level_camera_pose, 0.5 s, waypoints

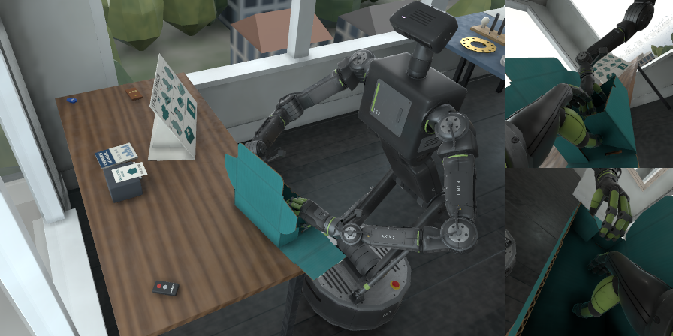R 92 1117 1034, -5 100 -4, 45 -1 -90, 77, tips 16 -1 124, 22 91 125, 4 91 125, -12 92 121, -27 93 108. L 188 1069 968, -55 72 43, 56 70 -44, 71, tips 14 -3 124, 21 -89 126, 4 -89 125, -13 -90 121, -27 -90 109. Base. Camera 1134, 2 66 75, 100 -3 0
R523779509495600496545499410077t500500500i500500500m500500500r500500500l500500500 L547767492445572543556570456071t500500500i500500500m500500500r500500500l500500500 B500500500

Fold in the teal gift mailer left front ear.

R523782509494600497545500411073t499504500i500501501l500501499 L548767507456572554545570444068t500497501l500499500
